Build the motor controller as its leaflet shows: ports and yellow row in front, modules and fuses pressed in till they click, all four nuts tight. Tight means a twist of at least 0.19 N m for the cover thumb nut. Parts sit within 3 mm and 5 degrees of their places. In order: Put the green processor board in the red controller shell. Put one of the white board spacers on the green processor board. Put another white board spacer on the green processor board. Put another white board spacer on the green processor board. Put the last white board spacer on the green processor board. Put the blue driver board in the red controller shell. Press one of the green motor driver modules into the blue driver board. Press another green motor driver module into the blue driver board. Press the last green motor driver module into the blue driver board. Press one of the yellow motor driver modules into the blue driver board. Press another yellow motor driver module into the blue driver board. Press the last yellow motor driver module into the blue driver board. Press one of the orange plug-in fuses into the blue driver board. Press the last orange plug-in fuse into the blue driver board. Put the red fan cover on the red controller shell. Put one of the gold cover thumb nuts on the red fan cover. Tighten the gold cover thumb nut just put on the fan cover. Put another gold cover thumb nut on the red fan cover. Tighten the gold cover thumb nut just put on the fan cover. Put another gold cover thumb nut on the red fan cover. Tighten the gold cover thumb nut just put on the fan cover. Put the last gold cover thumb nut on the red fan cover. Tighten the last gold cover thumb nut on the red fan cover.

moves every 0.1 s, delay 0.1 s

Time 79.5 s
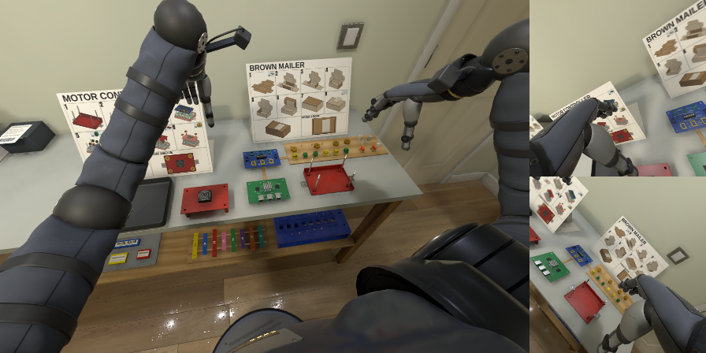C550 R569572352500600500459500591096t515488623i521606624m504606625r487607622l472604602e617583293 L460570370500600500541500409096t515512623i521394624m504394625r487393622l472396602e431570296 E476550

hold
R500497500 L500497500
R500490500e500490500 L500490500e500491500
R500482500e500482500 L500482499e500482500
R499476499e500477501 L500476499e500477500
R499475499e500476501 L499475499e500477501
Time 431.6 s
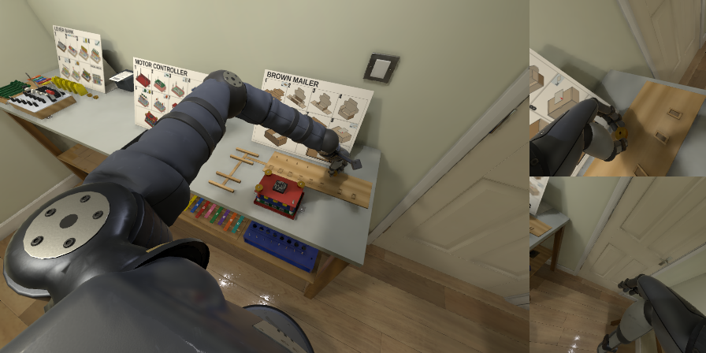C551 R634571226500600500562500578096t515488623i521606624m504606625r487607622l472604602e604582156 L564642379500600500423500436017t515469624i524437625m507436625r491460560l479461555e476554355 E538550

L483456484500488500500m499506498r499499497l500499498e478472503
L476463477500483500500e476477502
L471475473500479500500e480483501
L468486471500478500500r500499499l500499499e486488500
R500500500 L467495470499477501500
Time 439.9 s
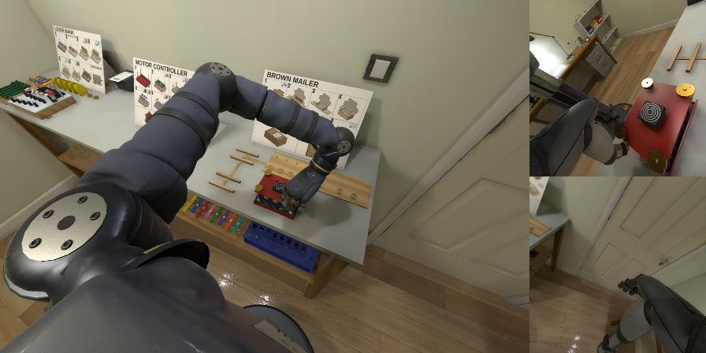C551 R634572226500600500562500578096t515488623i521606624m504606625r487607622l472604602e604582156 L521631340502600502577497564030t515476624i523430625m506431625r490458559l478459554e472551356 E538550

L499500501499445499500i500501500r500500504l500500503
L499499501500446499500r500500502l500500502e457500503
L499499500500446500500r500500502
L499499500500445500500e452497498
L499500500500445499500r500500502l500500501
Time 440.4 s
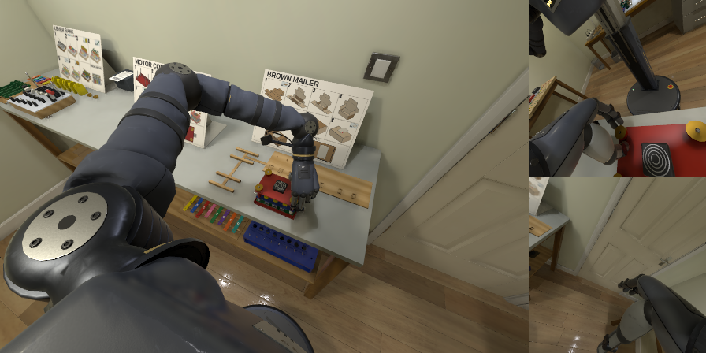C551 R634571226500600500562500578096t515488623i521606624m504606625r487607622l472604602e604582156 L521631340499600503487497599030t515476624i523431625m507431625r490459565l478460558e453552357 E538550

Re500500501 L499500501501446499500e456492492
L499500500500448499500
L500499499500456499500
L500499499500465499500l501501501e482487494
L500499499501471499500
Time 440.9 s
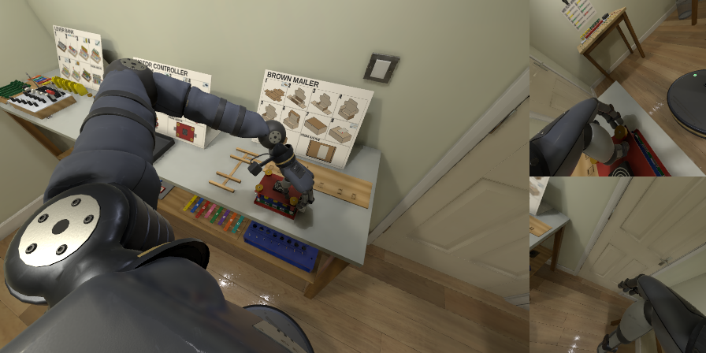C551 R634571226500600500562500578096t515488623i521606624m504606625r487607622l472604602e604582156 L520631340497600501414497551030t515476624i523431625m507431625r490459566l478460559e433548353 E538550

L500500499500472500500e493490497
L500500498500472500500e491501497
L499500499500472500500
L499499500500473500500
L500500500500471500500
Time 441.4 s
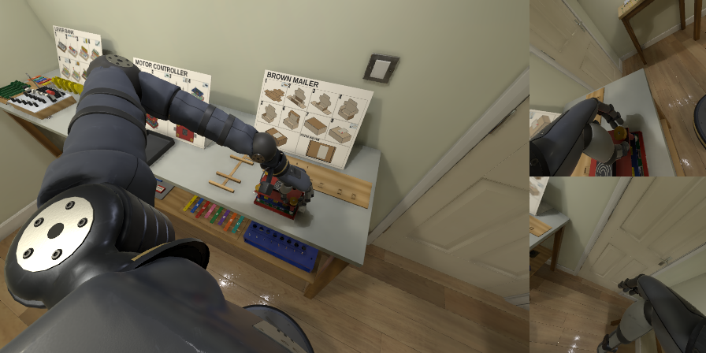C551 R634572226500600500562500578096t515488623i521606624m504606625r487607622l472604602e604582156 L520631340497600500400497502030t515476624i523431625m507431625r490459566l479461560e427546352 E538550

L500500500500466500500
L501500500500461500500
L501499501501456500500
L501500501501451500500e530516510
L501500500500447500500
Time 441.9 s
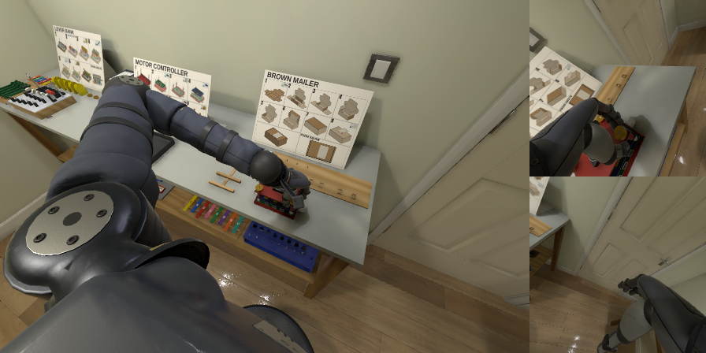C551 R634571226500600500562500578096t515488623i521606624m504606625r487607622l472604602e604582156 L520631340497600498422497438030t515476624i523431625m507431625r490459566l479461560e428555352 E538550

L501500500500445500500e552517510
L501500499501445501500
L500501500501445501500e553519503
L500501499500457501500
L500500499500479501500
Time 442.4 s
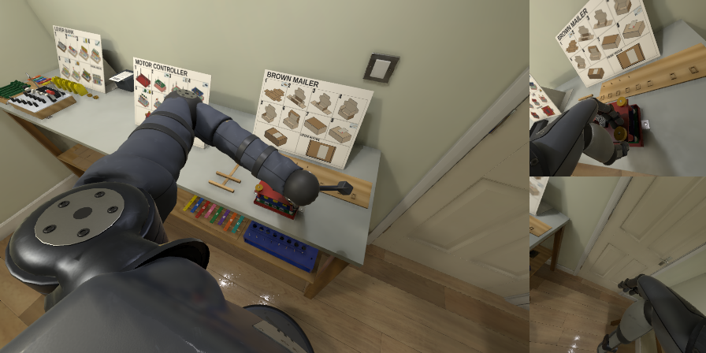C551 R634571226500600500562500578096t515488623i521606624m504606625r487607622l472604602e604582156 L520631340501600497508497400030t515476624i523431625m507431625r490459566l479461560e452565356 E538550

L499500499500494502500
hold
hold
L500501500500501500500t500495500i500505500m500504500
hold
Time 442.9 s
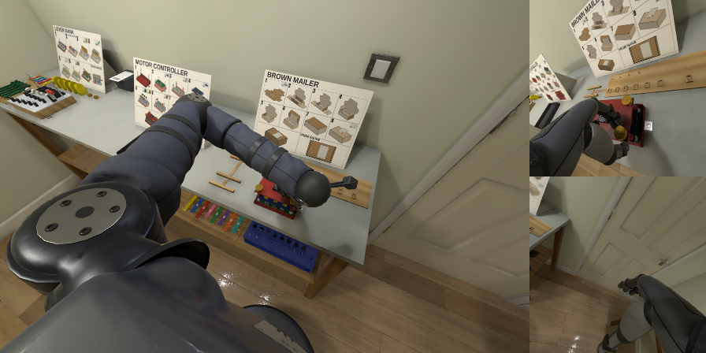C551 R634571226500600500562500578096t515488623i521606624m504606625r487607622l472604602e604582156 L520631340500600498519498402030t515476624i523431625m507431625r490459566l479461560e458567356 E538550

L500500500500502500500i500505500m500504500
L500500500500503500500t500496500i500506500m500504500
L500500500500504500500t500496500i500501500m500499500
L500500500499508500500t500501500i500502499m499500500
L500500500499526500500t501486495i499508497m499507497r500500498l500500499
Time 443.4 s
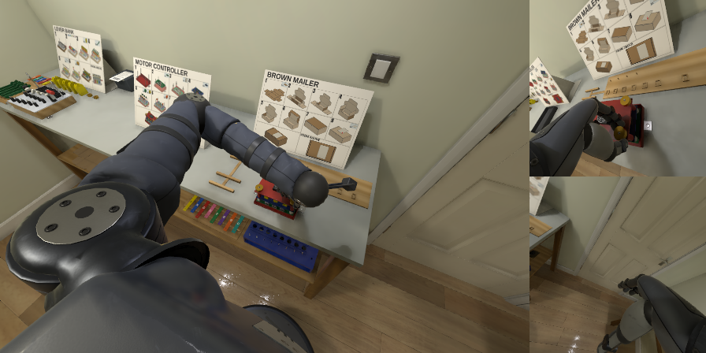C551 R634571226500600500562500578096t515488623i521606624m504606625r487607622l472604602e604582156 L520631340500600497514497401020t515471625i524435626m506435625r490459566l479461560e457567356 E538550

L500500500500544500500t503471488i498516494m499515494r500500497l500500497e462483500
L499499500500553499500t505461481i497520492m500520491l501500497
L498499500500554499500t503463482r500500497e448481492
L499499500500555499500r500500497l501499497
L499499500500554500500e459480489
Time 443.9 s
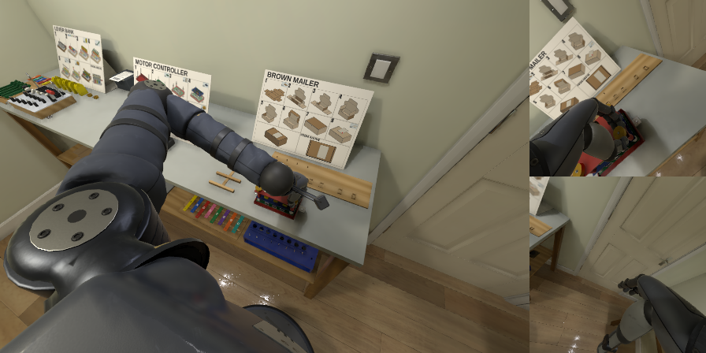C551 R634571226500600500562500578096t515488623i521606624m504606625r487607622l472604602e604582156 L520631339498600498436497423015t518468624i524439624m508437624r490459563l479461557e438559355 E538550

L499499501500548499500i497518493r500500497e474478492
L499499501499542499500t501466484i497517494m497517492r500500497l500500498
L500499501499538499500t501468486i497515495m497516493l500500498
L500499501500532499500t500471487i496514495m498515493r499499497l500500498
L500499502500527499500t499473488i497513495m500514494l500499498
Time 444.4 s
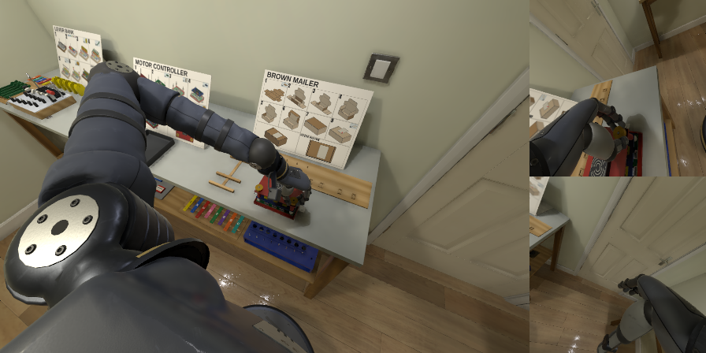C551 R634572226500600500562500578096t515488623i521606624m504606625r487607622l472604602e604582156 L520632339497600499400497493014t518468624i525439625m505437625r491459559l479460553e426549351 E538550

L501499502500525500500t499475489i497513495m501513494
L501499502500526500500t498476491i498512496m500512495r500499499e505502502
L501499502500529500500r500499499l500499499e502517502
L501499502500532500500e503525503
L501499502500535500500t498476491i497511496r500499499
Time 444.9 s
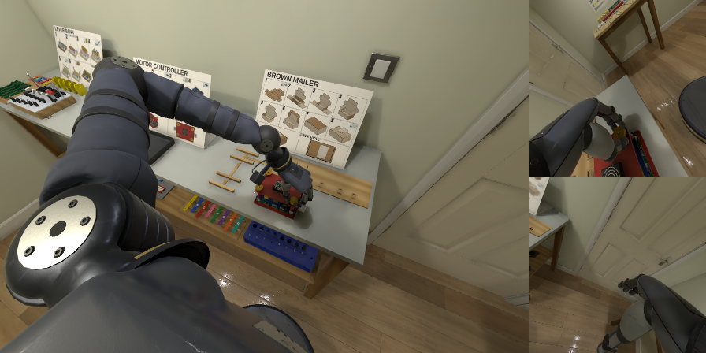C551 R634572226500600500562500578096t515488623i521606624m504606625r487607622l472604602e604583156 L520632340497600501409497541015t517468624i525439625m506436625r490458556l478459551e429548352 E538550

L501499502499541500500
L502499502499549500500e533509509
L502499501500554500500
L503499501500555500500t498475490i498513495e548503508
L503499501499555500500
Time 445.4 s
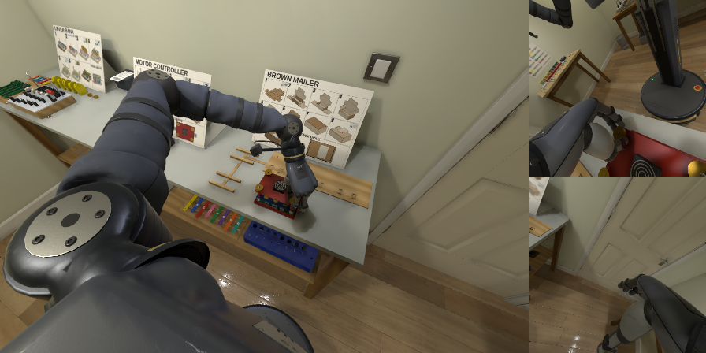C551 R634571226500600500562500578096t515488623i521606624m504606625r487607622l472604602e604582156 L520631340499600503470497595015t517468624i524439625m506436625r490457556l478458551e442554356 E538550

L503499500500555500500e549499503
L503499499500555500500t498474489m500514494
L503499499500555501500
L503499499500555501500e538495496
L502499498501555500500
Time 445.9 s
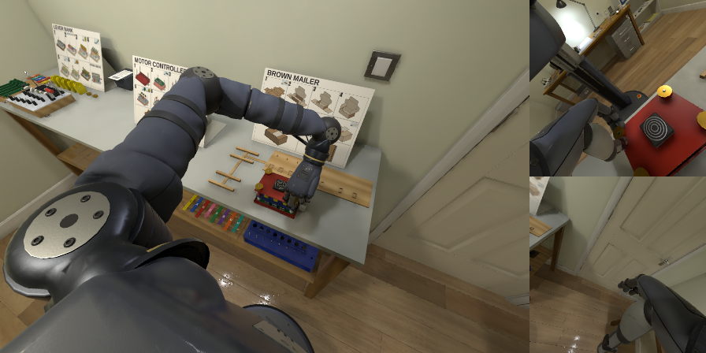C551 R634570226500600500562500578096t515488623i521606624m504606625r487607622l472604602e605581156 L520630340502600502564497577015t516468624i524439625m506436625r490457556l478458551e464553357 E538550

L502499498501556500500e527491495
L502499497500555501500
L502499497500539501500
L501499497500518501500
hold
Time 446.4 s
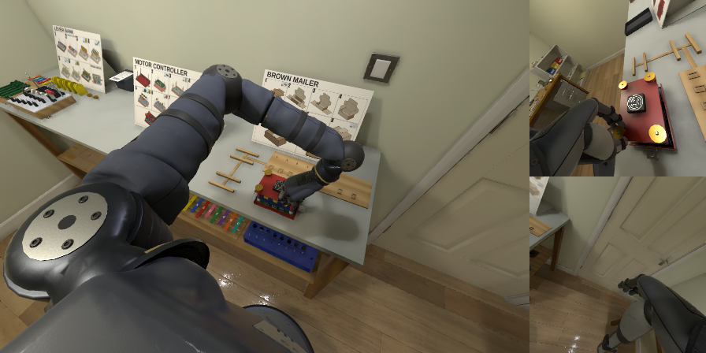C551 R634571226500600500562500578096t515488623i521606624m504606625r487607622l472604602e604582156 L520631340503600500600497503015t516468624i524439625m506436625r490457556l478458551e476551355 E538550

hold
L501499497500499500500t498476491i498512496m499513494
L500499497500498500500t499489497i499505499m500506498
L500499497500495500500t500501500i500499500m501500500
L500499498500490500500t500502500i500498500m500498500e499499501
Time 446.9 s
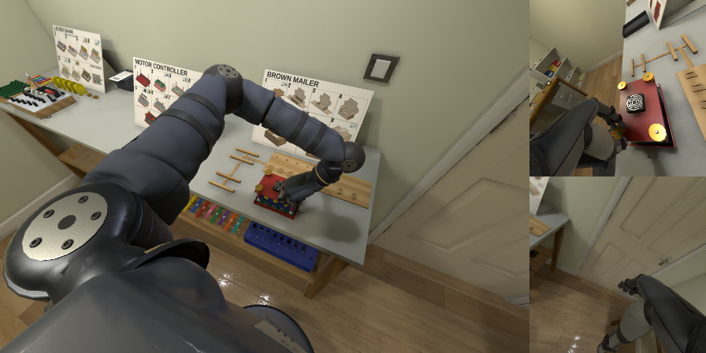C551 R634571226500600500562500578096t515488623i521606624m504606625r487607622l472604602e604582156 L520631340502600500600498503016t516469624i524438625m506436625r490457556l478458551e476551355 E538550

L500499498500473500500t500503500i500497500m500497500
L500499499500456500500t500503500i500497500m499497500e486506503
L500500500500447500500t499505500i499495500m500496500r500502502l500501501
L500500501500446500500i499495500m500498500r500502506l500502505e474507504
L499500501500446499500i499497500r500500505l500501504
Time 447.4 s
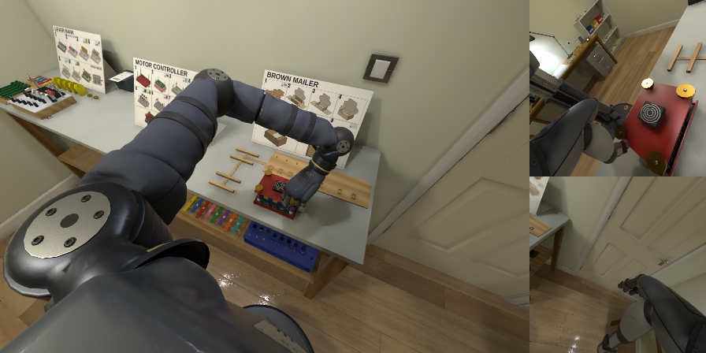C551 R634572226500600500562500578096t515488623i521606624m504606625r487607622l472604602e604583156 L520631340502600502576497564027t516474624i524433625m506431625r490458557l478459551e471554356 E538550

L499500500500445499500r500501503l501501506e461503503
L499500500499445500500r500500502
L499499500499446500500r500500502l501501504e455498499
L499500500500446499500r500500502l500500502
L499500500501446499500r500500502l500500502
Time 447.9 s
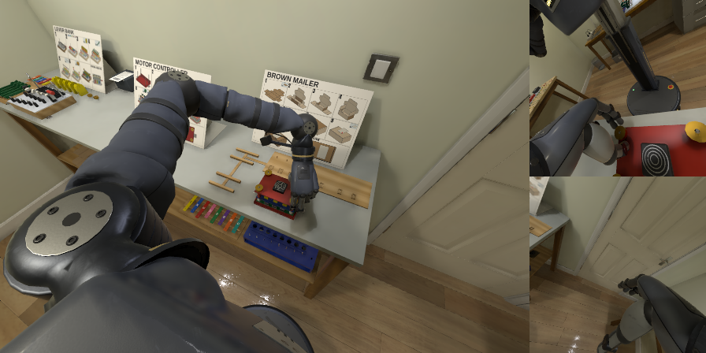C551 R634572226500600500562500578096t515488623i521606624m504606625r487607622l472604602e604582156 L520631340499600503487497599030t515476624i524430625m506430625r490459563l479461558e451555357 E538550

Re500501500 L499499500500445499500r500500502e455493491
L499499500500447499500r500500502
Re500500500 L500499499500455499500e473486492
L500500498500464499500r500501501
L500500499500468500500e490486496
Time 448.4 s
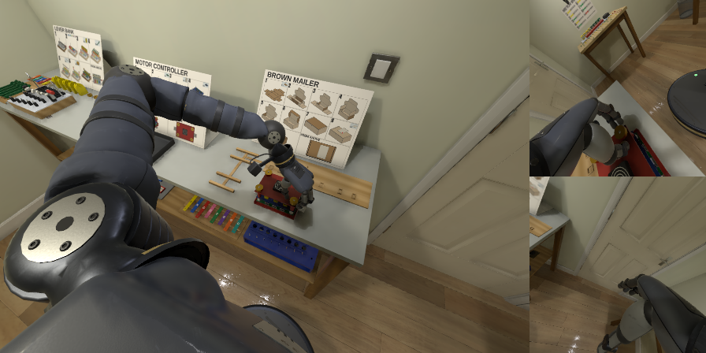C551 R634571226500600500562500578096t515488623i521606624m504606625r487607622l472604602e604582156 L520631340497600501414497550030t515476624i524430625m506430625r490459565l479461560e431551353 E538550

L500500500500470500500e494486497
L500499499500472500500
L500499498500473500500
L500499499500472500500
L499500500500469500500
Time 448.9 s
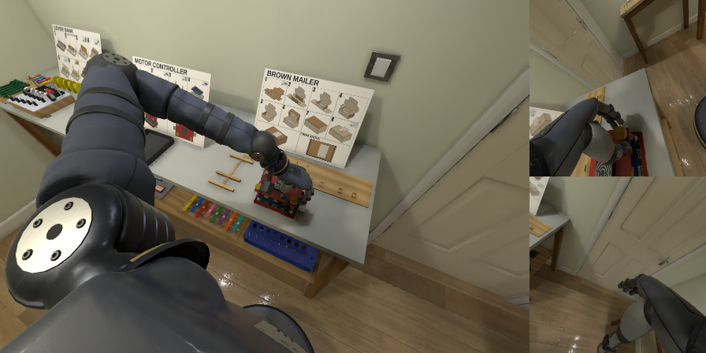C551 R634570226500600500562500578096t515488623i521606624m504606625r487607622l472604602e605581156 L520630340497600500400497500030t515476624i524430625m506430625r490460566l479461560e427545351 E538550

L500500500500464500500
L501500501500460500500
L501500501501455500500e522516507
L501500500501449500500
L501500499501446500500e547516512
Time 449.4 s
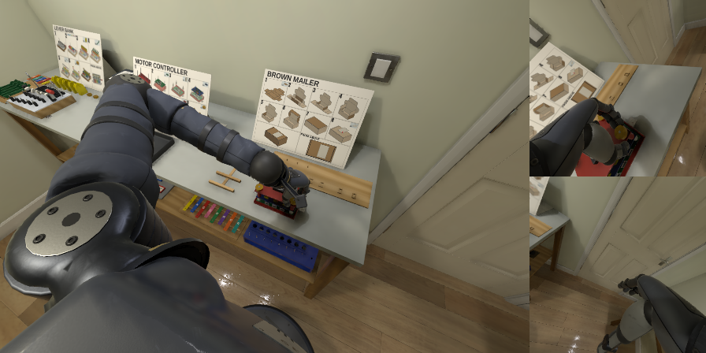C551 R634571226500600500562500578096t515488623i521606624m504606625r487607622l472604602e605583156 L520631340497600498425496434030t515476624i524430625m506430625r490460566l479461560e429555352 E538550

L501501500500445500500
L501500500500445501500e554518506
L500501500500447501500
L500500499501463501500
L499501499500484502500
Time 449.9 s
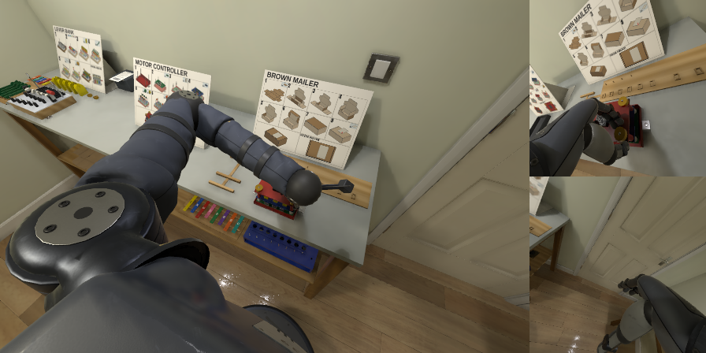C551 R634572226500600500562500578096t515488623i521606624m504606625r487607622l472604602e604582156 L520631340502600497512497401030t515476624i524430625m506430625r490460566l479461560e453565356 E538550

hold
hold
L500500500500501500500t500498500i500503500m500503500
Lt500496500i500505500m500505500
L500500500500502500500i500505500m500505500
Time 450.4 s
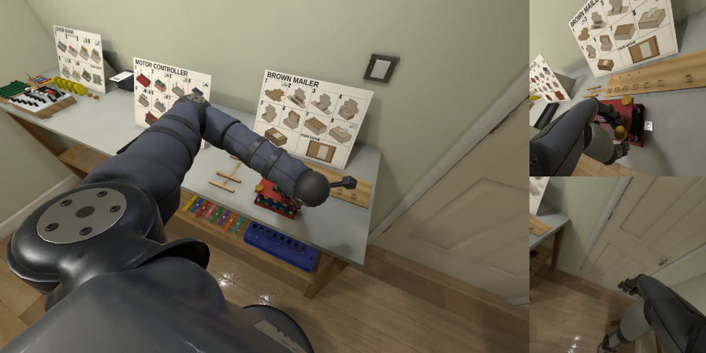C551 R634572226500600500562500578096t515488623i521606624m504606625r487607622l472604602e604583156 L520631340501600497518497402028t516475624i524432625m506432625r490460566l479461560e457567356 E538550

L500500500500503500500t499496500i500505500m500505500
L499500500500504500500t499497500i500505500m500503500
L499500499500508500500t500496500m500500499e494493502
L500500499500525500500t500493498i499504498m500504498
L500500500500544500500t502479493i498511496m499511495r500499498l500500497
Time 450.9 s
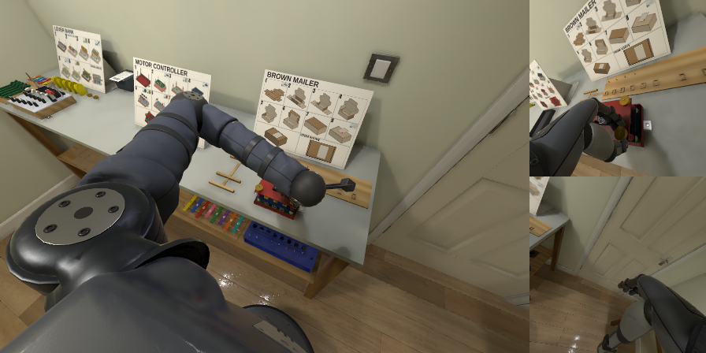C551 R634571226500600500562500578096t515488623i521606624m504606625r487607622l472604602e604582156 L520631340500600497507497400020t515471624i524437626m506435625r490460566l479461560e455565356 E538550

L499499500500553500500t503471488i498515494m499517493r500500497l501500497e451481496
L498499500500555500500t503468486i498516494m499517493
L499499500500555499500t502465483i497518493m500518492r500500497l501499497e449481489
L499499500500554499500t501464482i496519492m500518491r500500497
L499499500499548499500e473479492
